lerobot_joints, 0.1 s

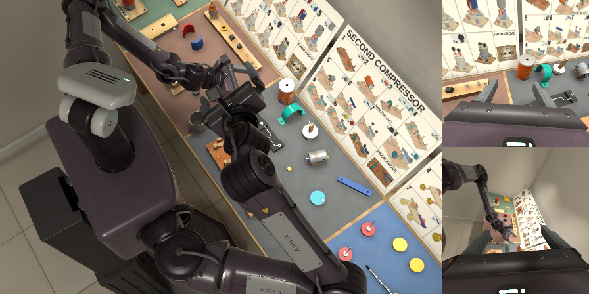R joints 91 45 -37 139 -68 13 -84, 324 36 564, 26 84 -48, 90 -3 43, 110. L joints 54 73 -107 114 21 -27 -107, 502 248 103, 80 -21 -56, -25 -97 0, 76. Torso joints 831. Base. Camera 99 -461 1516, 14 37 -92, 87 -49 -7
{"right_j1.pos": 90.6, "right_j2.pos": 45.2, "right_j3.pos": -36.5, "right_j4.pos": 138.5, "right_j5.pos": -68.1, "right_j6.pos": 12.7, "right_j7.pos": -83.6, "right_grip.pos": 100, "left_j1.pos": 53.5, "left_j2.pos": 72.8, "left_j3.pos": -106.8, "left_j4.pos": 113.6, "left_j5.pos": 21.1, "left_j6.pos": -27.3, "left_j7.pos": -107.4, "left_grip.pos": 69, "t1.pos": 831.0, "forward.pos": 0.0, "left.pos": 0.0, "turn_left.pos": 0.0}

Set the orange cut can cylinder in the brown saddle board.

{"right_j1.pos": 90.5, "right_j2.pos": 45.2, "right_j3.pos": -36.5, "right_j4.pos": 138.5, "right_j5.pos": -68.1, "right_j6.pos": 12.7, "right_j7.pos": -83.7, "right_grip.pos": 100, "left_j1.pos": 54.1, "left_j2.pos": 70.0, "left_j3.pos": -105.7, "left_j4.pos": 112.2, "left_j5.pos": 19.4, "left_j6.pos": -29.0, "left_j7.pos": -106.2, "left_grip.pos": 69, "t1.pos": 830.9, "forward.pos": 0.0, "left.pos": 0.0, "turn_left.pos": 0.0}
